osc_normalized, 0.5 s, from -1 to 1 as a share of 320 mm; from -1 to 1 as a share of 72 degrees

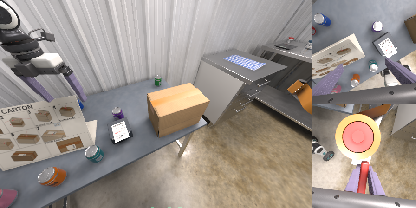R 331 -660 1096, 15 9 -98, 52 -85 0, 22. L 459 359 1083, 0 0 -100, 0 -100 0, 128. Base. Head 0 46. Camera 151 -1 1365, 70 0 -72, 0 -100 0

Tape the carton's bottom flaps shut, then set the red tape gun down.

[-0.057, -0.209, -0.341, 0.000, 0.001, 0.023, 1.00, 0.000, 0.000, 0.000, 0.000, 0.000, 0.000, -1.00, 0.000, 0.000, 0.000, 0.000, 0.000]
